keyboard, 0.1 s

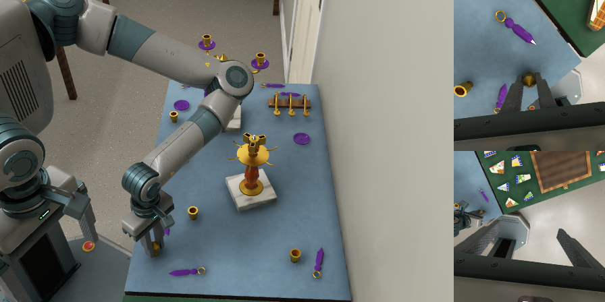R -258 642 382, 0 100 0, -50 0 -87, 128. L -186 1041 678, 0 100 -1, -63 0 -78, 27. Base. Camera 1821, 0 71 71, 100 0 0

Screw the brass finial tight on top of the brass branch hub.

L> d8 r17 w7 q4 x7
